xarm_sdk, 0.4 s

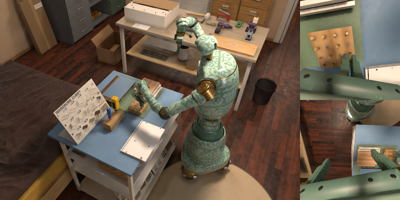R 338 -235 413, 0 0 -100, 0 100 0, 110. L 564 128 78, 1 -1 -100, -81 59 -1, 6. Base. Camera 172 1575 1562, 16 -71 -69, -98 -22 0
right.set_servo_cartesian([338.3, -234.6, 412.6, -179.9, -0.1, -180.0])
right.set_gripper_position(850)
left.set_servo_cartesian([564.1, 128.4, 78.2, -179.2, 0.0, -126.2])
left.set_gripper_position(48)
base.move(0.0, 0.0, 0.0)

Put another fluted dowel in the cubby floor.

right.set_servo_cartesian([338.1, -234.5, 412.7, -180.0, -0.1, -179.9])
left.set_servo_cartesian([564.2, 128.7, 92.0, -179.4, -0.1, -126.2])
left.set_gripper_position(1)
base.move(-0.1, -0.1, 0.0)
